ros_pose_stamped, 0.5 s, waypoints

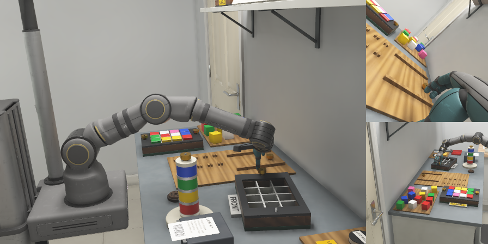R 633 30 992, 11 29 -95, 36 88 31, 60, tips 19 4 105, 18 77 105, 3 77 105. Base. Camera 222 -1111 1493, 13 95 -28, 99 -16 -7
pose: {position: {x: 0.6332, y: 0.0299, z: 0.9921}, orientation: {x: 0.190, y: 0.969, z: 0.153, w: 0.029}}
gripper: {position: 0.0604}
thumb: {thumb_x: 0.0188, thumb_y: 0.0038, thumb_z: 0.1046}
index: {index_x: 0.0179, index_y: 0.0768, index_z: 0.1055}
middle: {middle_x: 0.0030, middle_y: 0.0767, middle_z: 0.1049}
base: {forward: 0.0000, left: 0.0000, turn_left: 0.000}

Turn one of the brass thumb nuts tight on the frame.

pose: {position: {x: 0.6501, y: 0.0078, z: 0.9911}, orientation: {x: 0.190, y: 0.969, z: 0.153, w: 0.029}}
gripper: {position: 0.0624}
thumb: {thumb_x: 0.0095, thumb_y: 0.0015, thumb_z: 0.1039}
index: {index_x: 0.0180, index_y: 0.0770, index_z: 0.1054}
middle: {middle_x: 0.0030, middle_y: 0.0769, middle_z: 0.1050}
base: {forward: 0.0000, left: -0.0002, turn_left: 0.000}
